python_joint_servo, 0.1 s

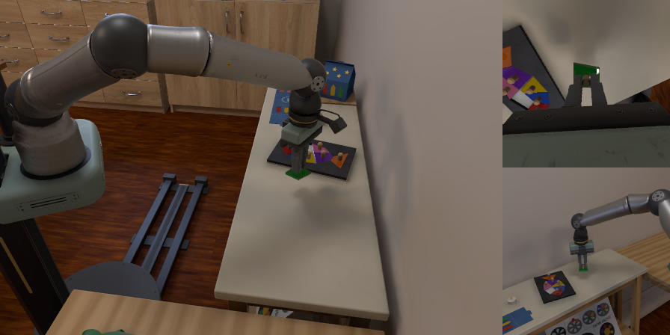R joints -124 -58 -123 80 -50 69 63, 594 -250 82, -1 0 -100, -84 -55 1, 13. Torso joints 476. Base. Camera 233 -899 621, 28 75 -60, 94 -34 0
arm.servo_j([-2.156, -1.008, -2.142, 1.402, -0.865, 1.209, 1.101])
arm.gripper.move(0.013)
torso.move(0.476)
base.move(0.000, 0.000, 0.000)

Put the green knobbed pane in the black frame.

arm.servo_j([-2.273, -1.008, -2.184, 1.353, -0.831, 1.209, 1.371])
arm.gripper.move(0.009)
